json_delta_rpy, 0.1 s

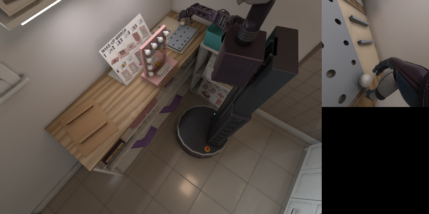R 446 -642 867, 0 -43 -91, 100 -1 0, 46, tips 12 10 104, 20 69 105, 5 69 106, -8 34 56, -17 33 50. Base. Camera 176 599 1817, 17 -40 -90, -94 -33 -4

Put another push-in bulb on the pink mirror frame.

{"arm": {"position": {"x": -0.1, "y": -0.5, "z": -6.9}, "rotation": {"roll": -0.1, "pitch": 0.2, "yaw": 0.2}, "grip": 0.54, "thumb": {"thumb_x": 0.0, "thumb_y": 2.7, "thumb_z": 0.5}, "index": {"index_x": 0.0, "index_y": -2.7, "index_z": 0.0}, "middle": {"middle_x": 0.1, "middle_y": -2.6, "middle_z": 0.5}}}
